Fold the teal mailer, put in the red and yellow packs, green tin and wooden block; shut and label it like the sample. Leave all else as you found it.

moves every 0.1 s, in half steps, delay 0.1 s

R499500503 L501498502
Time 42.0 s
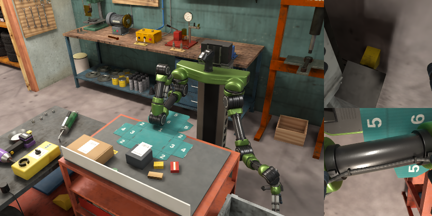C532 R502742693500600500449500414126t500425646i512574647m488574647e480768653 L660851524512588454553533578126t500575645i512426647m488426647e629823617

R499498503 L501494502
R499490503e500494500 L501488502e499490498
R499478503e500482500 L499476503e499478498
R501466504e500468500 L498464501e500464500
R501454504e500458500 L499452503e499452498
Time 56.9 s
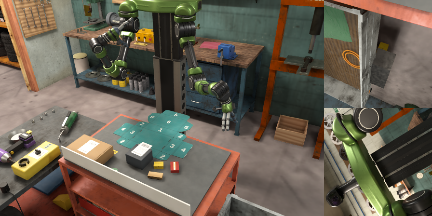C532 R445625680586503550474588539126t500397626i512602629m488602629e412703708 L586727560516588455548533581126t500601628i512398629m488398629e549699651

R504648360578556475500
R507672376569560480500
R520688403548564487500
R536686436523568499500
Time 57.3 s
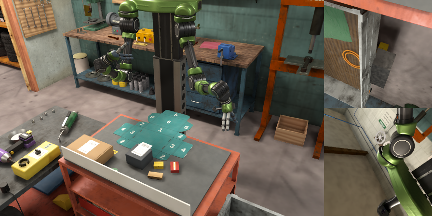C532 R446647657595476517503565576126t500397626i512602629m488602629e420716727 L586727560516588455548533581126t500601628i512398629m488398629e549699651

R549668463499568511500
R552644485484566522500
R549628497478564530500
R541618504477564534500
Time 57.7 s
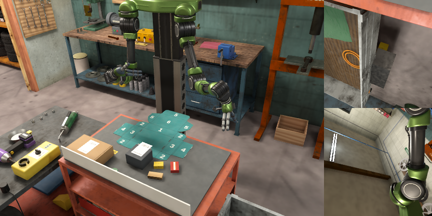C532 R454674649596480481527565571126t500397626i512602629m488602629e429723748 L586727560516588455548533581126t500601628i512398629m488398629e549699651

R529612505479564538500
R514600504481564540500
R491582492486568536500
R462554474490572528500
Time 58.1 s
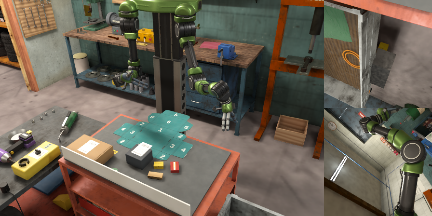C532 R458692649586495450535578552126t500397626i512602629m488602629e435724767 L586727560516588455548533581126t500601628i512398629m488398629e549699651

R429528449497578518500
R401508427507580508500
R385508417521578500500
R390522418532570496500
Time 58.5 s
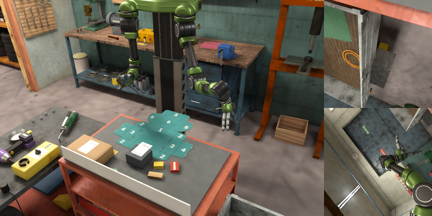C532 R447697639559501419545583534126t500397626i512602629m488602629e437724775 L586727560516588455548533581126t500601628i512398629m488398629e549699651

R407544431545558496500
R435566447556544499500
R464582465564528503500
R495592483569512507500
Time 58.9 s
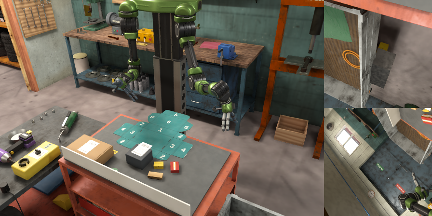C532 R432705628531522407558573537126t500397626i512602629m488602629e435724770 L586727560516588455548533581126t500601628i512398629m488398629e549699651

R518600496572496515500
R532606507573488519500
R531610511572484523500
R519612515571488526500
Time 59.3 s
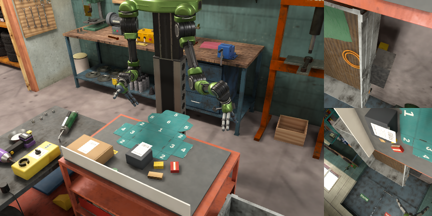C532 R434722626528557423553558562126t500397626i512602629m488602629e434724764 L586727560516588455548533581126t500601628i512398629m488398629e549699651

R499610517572496527500
R483604520570504530500
R470590524569512531500
R463576529564516530500
